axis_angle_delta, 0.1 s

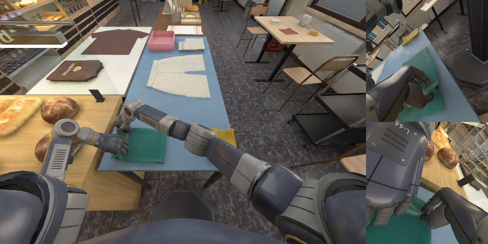R 462 319 26, 0 0 -100, 25 97 0, 0, tips 16 32 125, 22 47 125, 6 48 126, -12 47 121, -27 49 109. L 333 315 30, 0 0 -100, -7 100 0, 20, tips 15 -30 124, 22 -66 125, 5 -64 126, -13 -67 122, -30 -68 111. Base. Head 0 54. Camera 106 3 614, 58 0 -81, 0 -100 0

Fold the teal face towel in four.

right position: 0.0 0.0 0.0; gripper: 0.0; thumb: 0.4 3.8 -1.8; index: -0.4 -2.0 -1.0; middle: -0.2 -1.1 -0.6; ring: 0.0 0.0 0.0; little: 0.0 0.0 0.0
left position: 0.0 0.2 -0.1; gripper: 4.6; thumb: 0.0 1.3 0.0; index: -0.1 -1.1 0.0; middle: -0.1 -1.2 0.0; ring: 0.1 -0.7 -0.1; little: 0.2 -1.0 -0.2
base: 0.0 0.0 0.0
